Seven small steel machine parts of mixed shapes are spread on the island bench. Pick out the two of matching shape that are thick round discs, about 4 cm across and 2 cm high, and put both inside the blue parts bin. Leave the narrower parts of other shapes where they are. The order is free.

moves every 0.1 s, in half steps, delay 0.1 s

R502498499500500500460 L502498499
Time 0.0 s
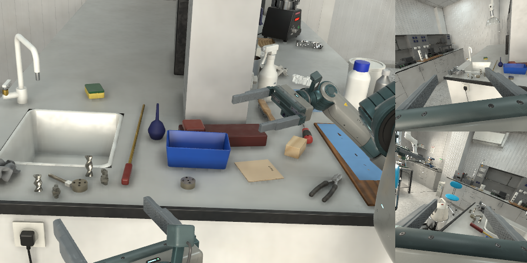C525 R541623544412507453453481586128e666662544 L473605397448507585585501552128e557664314

R488500497500500500460
R464506494501502497460
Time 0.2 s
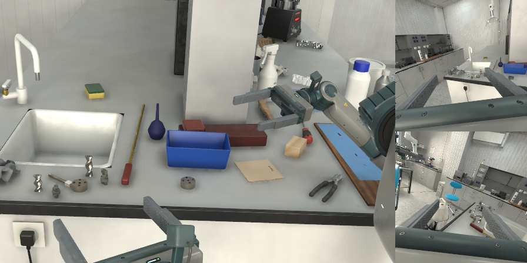C525 R541623544412507453453482586088e666662545 L473605397448507585585501552128e557664314

R430514490500506491472
R398524489501512482500
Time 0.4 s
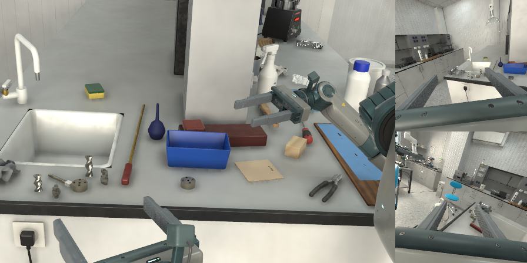C525 R538623544412508454453482586062e665662545 L473604397448507585585501552128e557664314

R373532487502516471500
R363536487502522462500 L504498498
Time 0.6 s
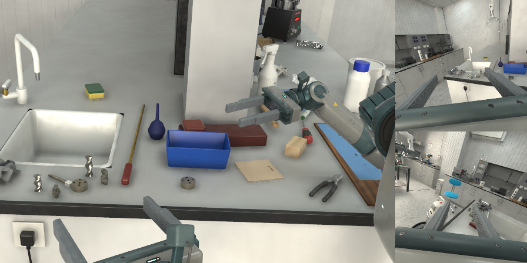C525 R527626543411514457455485588060e660658554 L473605397448507585585501552128e557664314

R359536485503524457500
R359536485503526457500
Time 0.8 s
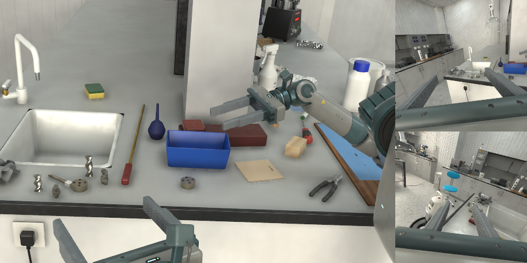C525 R516629542411525462459489591060e653649565 L473604397448507585585501552128e557664314

R359536485503526457500
R357536485503528457500
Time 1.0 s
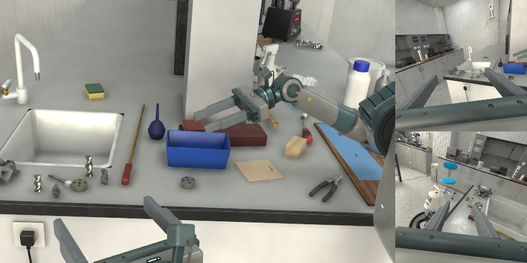C525 R505633541412535468463494593060e642641575 L473604397448507585585501552128e557664314

R365532488503528457500e313366596
R378528492504526461500e323346580
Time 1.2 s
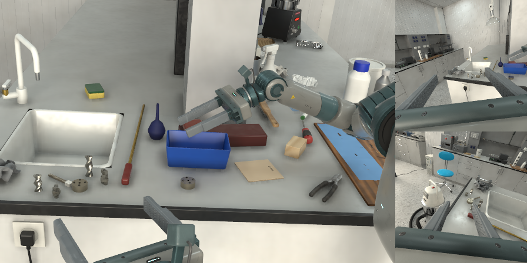C525 R494636539415545474469497595060e628633583 L473605397448507585585501552128e557664314

R393524491504522465500e336330561
R412520494504520470500
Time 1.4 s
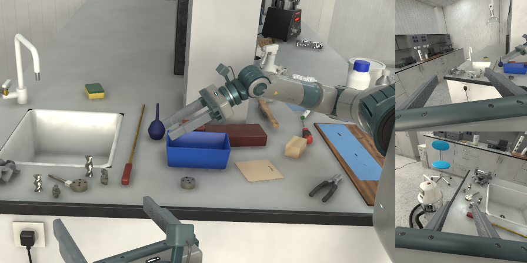C525 R485638538418554479475499597060e615620589 L473605397448507585585501552128e557664314

R428516500502518475500
R440514503504516479500e390280510 L503498497
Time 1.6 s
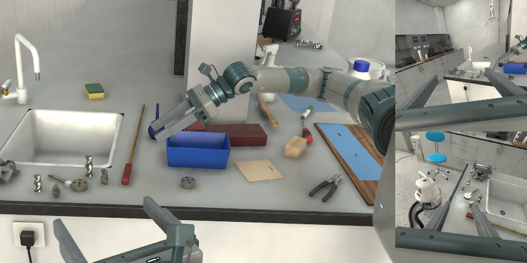C525 R479639538421559482478500598060e609614590 L473605397448507585585501552128e557664314

R446514502503514481500
R446514498503512481500
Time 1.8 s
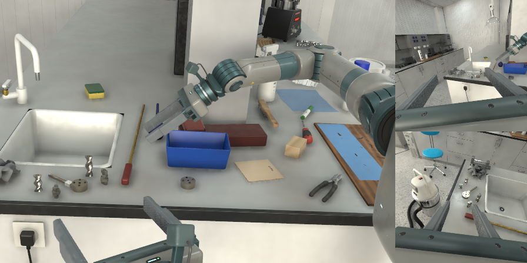C525 R474641539424564487483501599060e597590592 L473605397448507585585501552128e557664314

R435520492501512478500
R419528491500514471500
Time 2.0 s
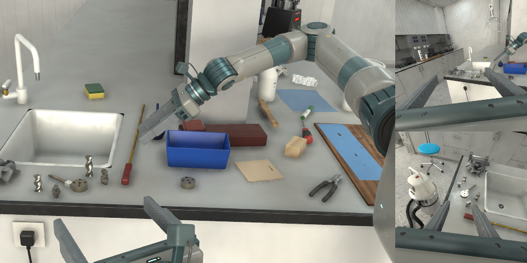C525 R469642539428568489487501599060e588575589 L473604397448507585585501552128e557664314

R405538488502518466500
R393554487502522462500
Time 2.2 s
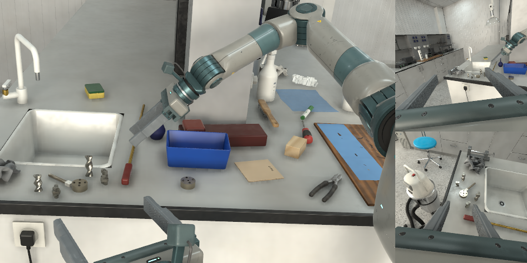C525 R462645538434574492491502600060e576563582 L473604397448507585585501552128e557664314

R389566487503524459500
R390582490503524457500 L504498498
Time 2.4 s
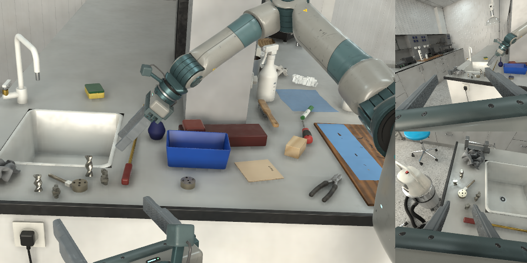C525 R453650538442581497497502600060e560555572 L473605397448507585585501552128e557664314

R397594491502524462500
R409606493501520469500
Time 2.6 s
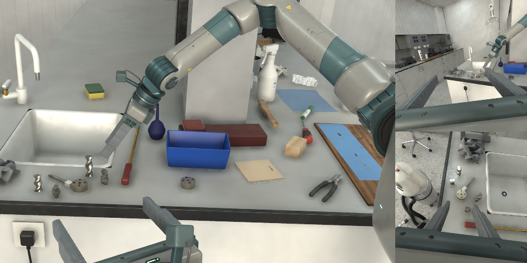C525 R447655537449586500503501600060e553553567 L473605397448507585585501552128e557664314

R425610494501514478500
R445598499501508487500e405568426
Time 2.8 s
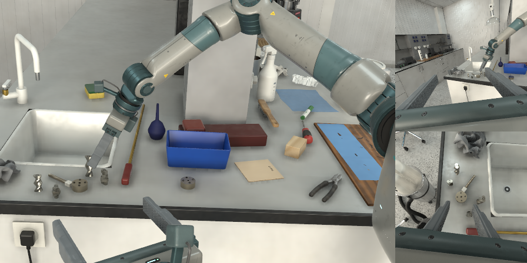C525 R438666536459591504509500600060e536559554 L473605397448507585585501552128e557664314

R463576501e430540433
R480542505e454518451
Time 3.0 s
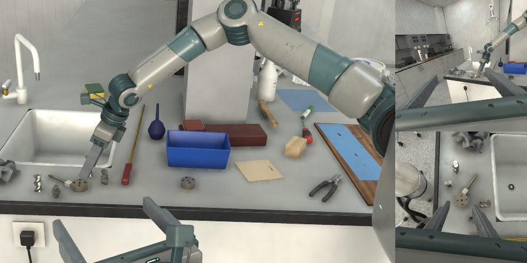C525 R434674536462592504510500599060e530563549 L473605397448507585585501552128e557664314

R493518503e474504468
hold
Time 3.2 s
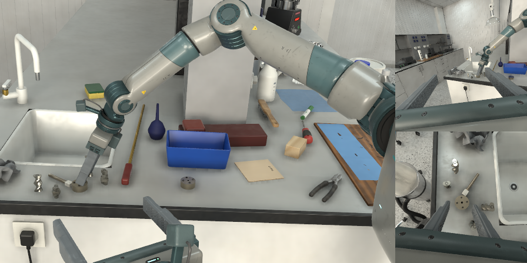C525 R433676536461592504511500599060e527563546 L473605397448507585585501552128e557664314

hold
hold
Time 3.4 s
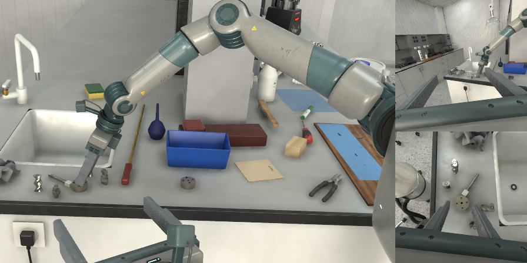C525 R433676537461592504511500599060e527563546 L473604397448507585585501552128e557664314

hold
hold
hold
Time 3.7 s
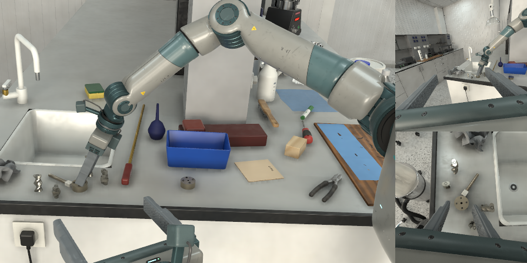C525 R433676537461592504511500599060e527563546 L473605397448507585585501552128e557664314

R505494498
hold
hold
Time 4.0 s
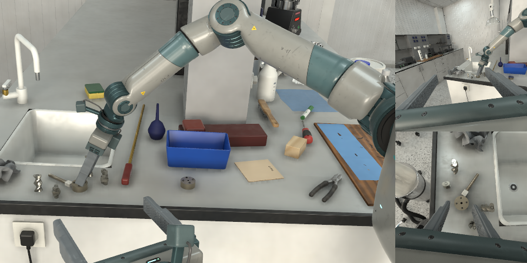C525 R433676537461592504511500599060e527563546 L473605397448507585585501552128e557664314

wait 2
R504496498
Re500510500 L502504499e499506503
R504494498e503514503 L504514498e499516503
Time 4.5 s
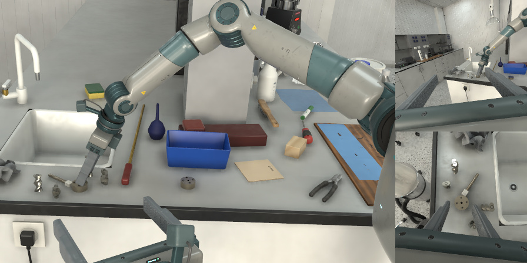C525 R433676536461592504511500599060e527562546 L473605397448507585585501552128e557664314

Re506518504 L504526498e499528503
Re508522503 L504534498e498538501
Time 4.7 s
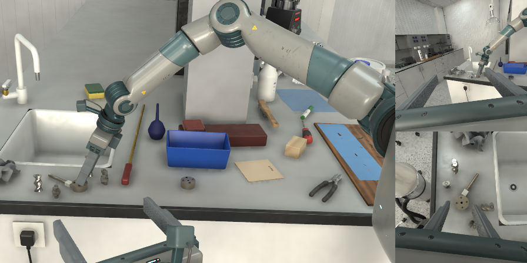C525 R433676536461592504511500599060e528563546 L473606397448507585585501552128e557666314

R502496499e510526502 L502542499e496544502
Re511530504 L502546499e496548502
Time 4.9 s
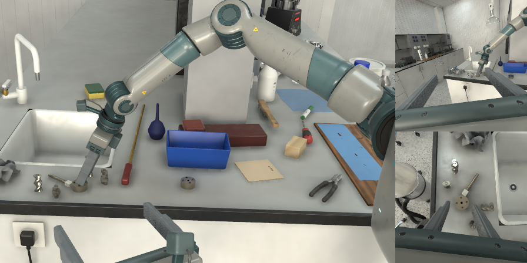C525 R433676536461592504511500599060e529565547 L473609397448507585585501552128e557669314

Re511530504 L502546499e496550502
Re510530502 L502544499e496546502
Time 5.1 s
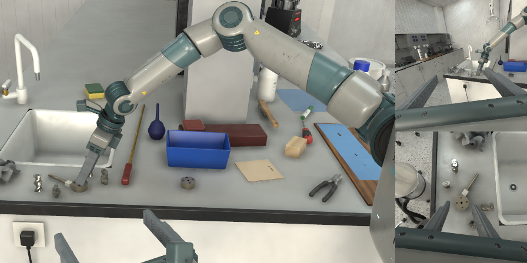C525 R433675536461592504511500599060e530566547 L473613397448507585585501552128e557673314

R502498499e507528501 L502538499e499542503
Re504524500 L504530498e499532503
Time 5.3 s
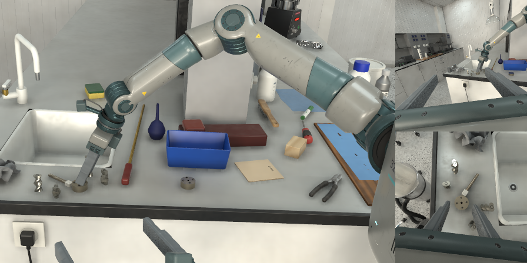C525 R433675536461592504511500599060e531568547 L473616397448507585585501552128e557676314

L504520498e499522503
hold
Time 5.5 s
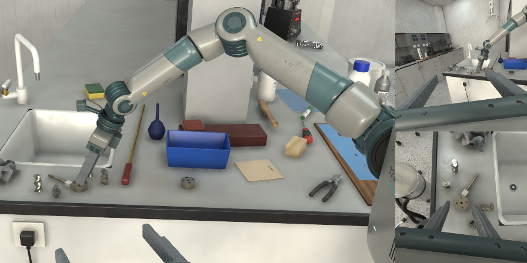C525 R433676536461592504511500599060e532569548 L473619397448507585585501552128e557679314

hold
hold
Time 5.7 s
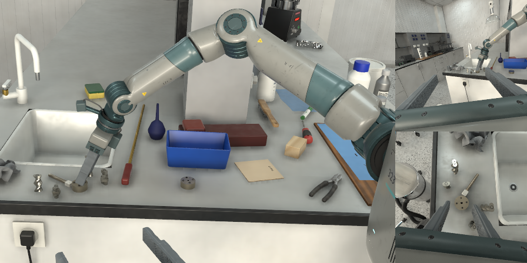C525 R433675536461592504511500599060e532570548 L473620397448507585585501552128e557679314

R502502499 L502498499
R498512501
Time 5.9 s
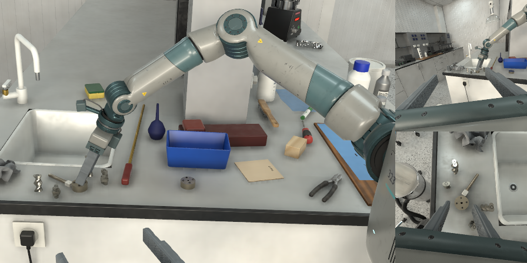C525 R433675536461592504511500599060e532570548 L473620397448507585585501552128e557679314

R494526501
R487536501
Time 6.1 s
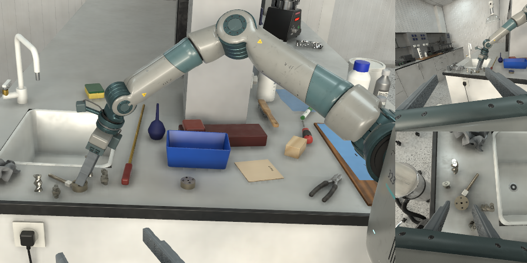C525 R433677537461592504511500599060e531571547 L473619397448507585585501552128e557679314

R485538500
R487534499
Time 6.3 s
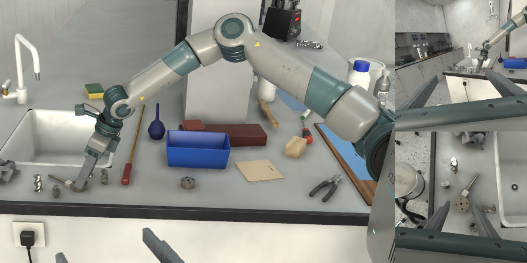C525 R431681537462592504511500599060e529573547 L473620397448507585585501552128e557679314

R491522500
R497512499
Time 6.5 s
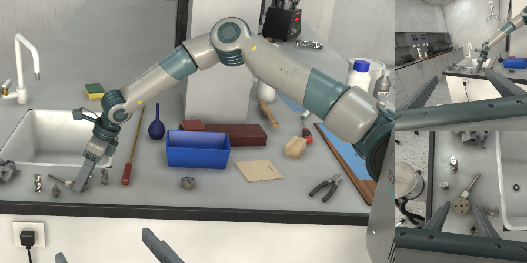C525 R430683537461592504511500599060e529575546 L473620397448507585585501552128e557679314

hold
R502500499
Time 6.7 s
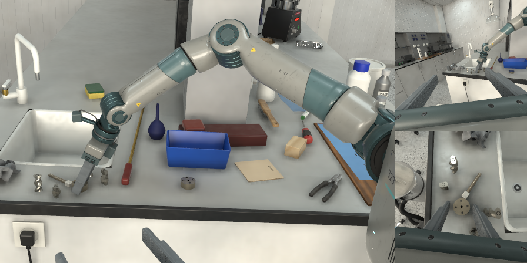C525 R430684537461592504511500599060e528576546 L473620397448507585585501552128e557679314

R502500499500500500460
R502498499500500500460
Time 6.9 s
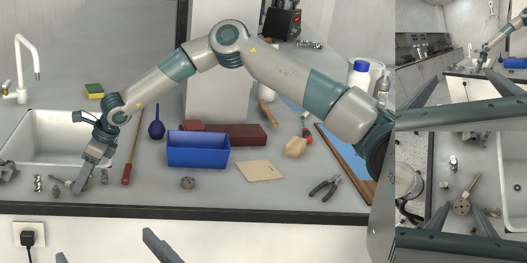C525 R430684537461592504511500599051e528576546 L473619397448507585585501552128e557679314

R502498499500500500460
R502498499500500500490
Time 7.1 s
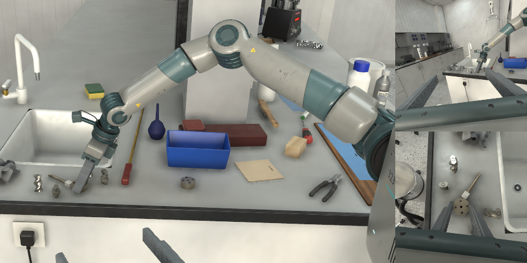C525 R430684537461592504511500599043e528576546 L473620397448507585585501552128e557679314

R502494499500500500490
R504474498500500500490
R504450498
R504428498
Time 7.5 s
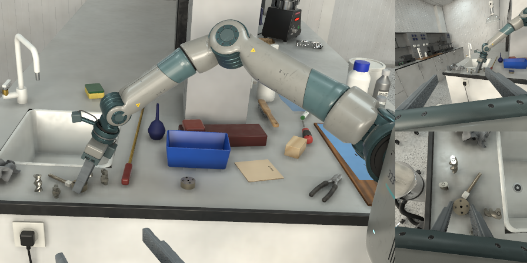C525 R430683537462592504511500599043e529575546 L473620397448507585585501552128e557679314

R504422498
R504440498
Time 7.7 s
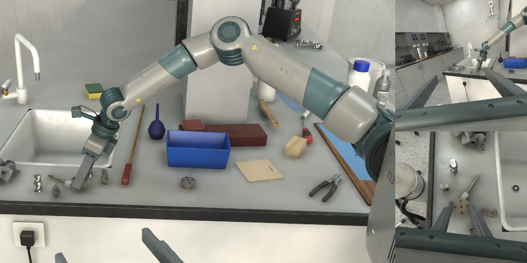C525 R430677537461592504511500599043e530572547 L473620397448507585585501552128e557679314

hold
hold
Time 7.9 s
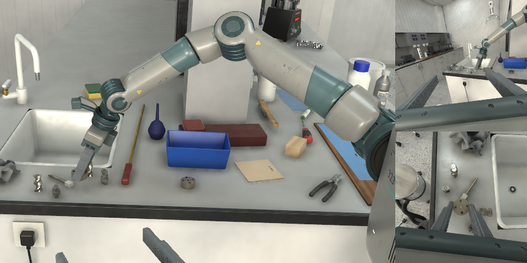C525 R430673537461592504510500599043e531570547 L473619397448507585585501552128e557679314

hold
hold
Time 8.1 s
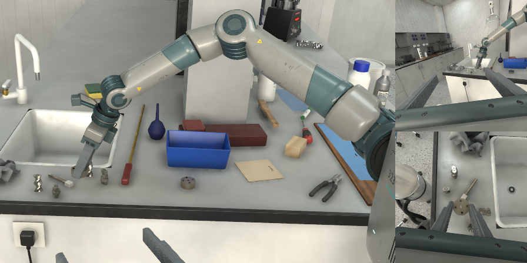C525 R430672537462592504511500599043e531570547 L473620397448507585585501552128e557679314

hold
R504472500
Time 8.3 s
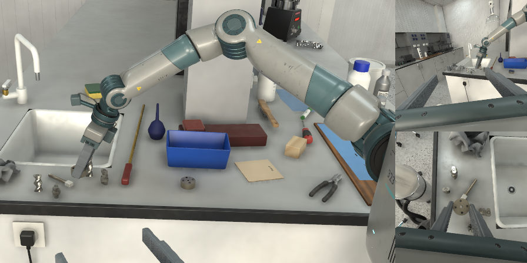C525 R430672537462592504511500599043e531570547 L473620397448507585585501552128e557679314

R508448503501504502500
R528420518500512500500
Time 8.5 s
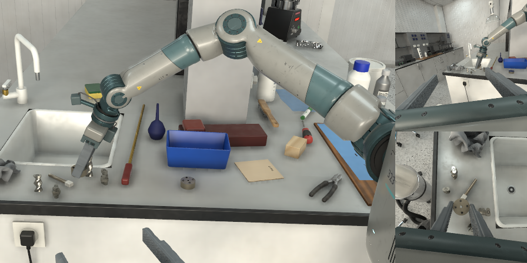C525 R430669537461592504511500599043e532568547 L473620397448507585585501552128e557679314

R553408535500522500500
R583416557499532498500e568434533
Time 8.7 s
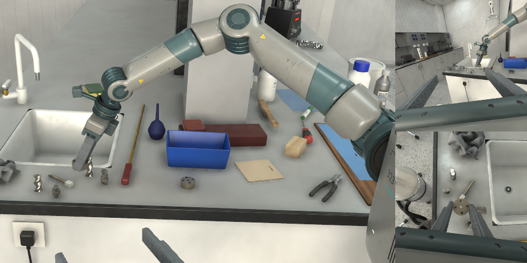C525 R432663539461592506515500599043e535563548 L473620397448507585585501552128e557679314

R605438573497538499500
R619464584499540498500
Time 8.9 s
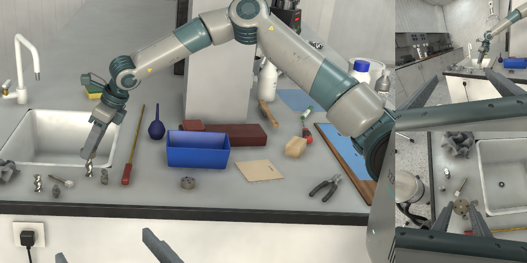C525 R437658543462592508522500598043e538560549 L473620397448507585586501552128e557679314

R624482591498542496500
R626492590498542496500
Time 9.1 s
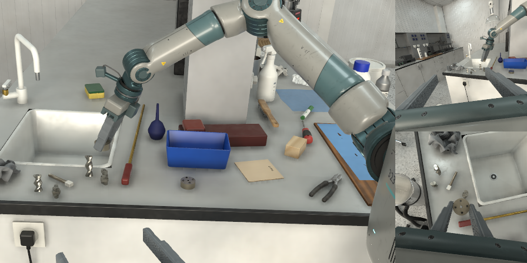C525 R446655549463592512532501595043e545556553 L473619397448507585585501552128e557679314

R629498591498542496500
R631498590498542496500
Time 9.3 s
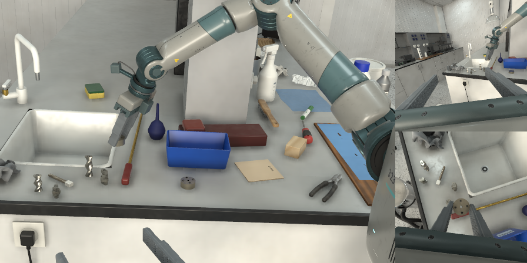C525 R458655558466593516545501589043e556551559 L473620397448507585585501552128e557679314

R631500590500542496500
R631498590500542496500
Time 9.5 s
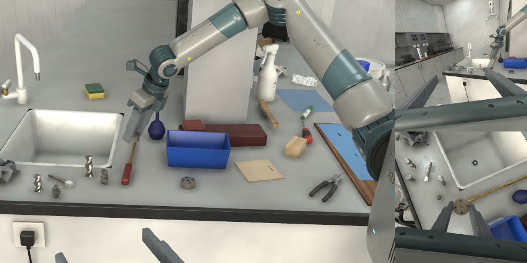C525 R468655566468593519555502584043e563548562 L473620397448507585585501552128e557679314

R631500590501542497500
R630502588501542497500
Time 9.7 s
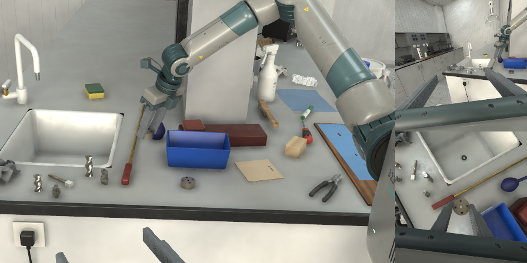C525 R478655573471593522563501577043e569546564 L473620397448507585585501552128e557679314

R630508588499542498500
R624524585498540496500
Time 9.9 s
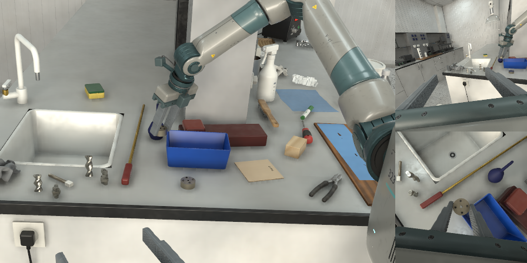C525 R485656578473593524570501572043e573546565 L473620397448507585586501552128e557679314

R615546580498538496500
R589580561501528497500
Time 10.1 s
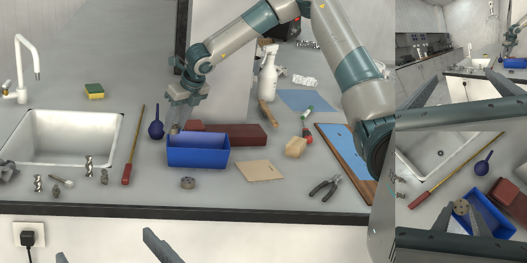C525 R494657585476593526577502564043e579545568 L473619397448507585586501552128e557679314

R559608539501518497500
R532616518
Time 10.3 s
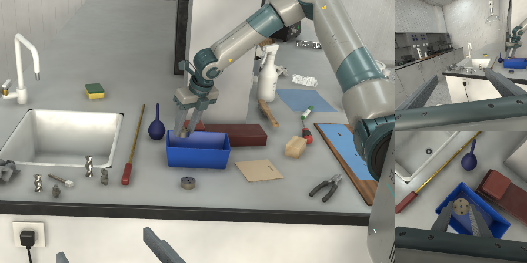C525 R501664590479594528582501558043e582546570 L473619397448507585585501552128e557679314

R514608507
R507580501
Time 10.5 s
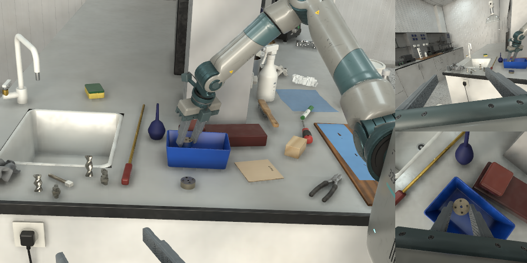C525 R503676591481594529583500556043e578552572 L473620397448507585585501552128e557679314

R506554499
R504526498
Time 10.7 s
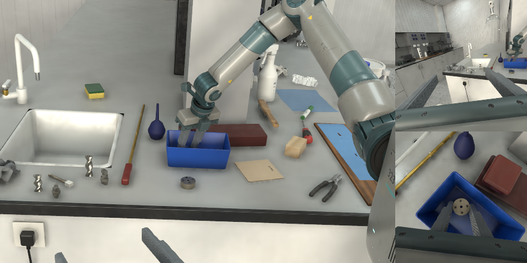C525 R504681592481594529583500555043e576556573 L473620397448507585585501552128e557679314

hold
hold
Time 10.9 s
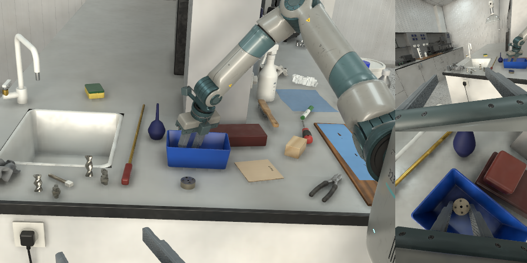C525 R504683592480594529583500556043e575557574 L473619397448507585585501552128e557679314

hold
hold
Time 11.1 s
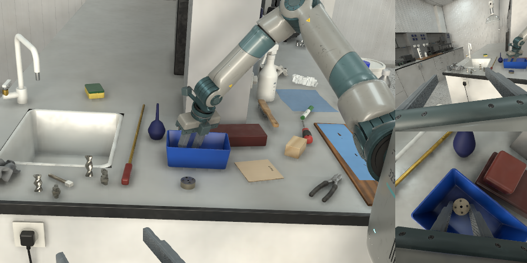C525 R504683592480594529583500555043e575557574 L473620397448507585585501552128e557679314

R503502497500500500515
hold
hold
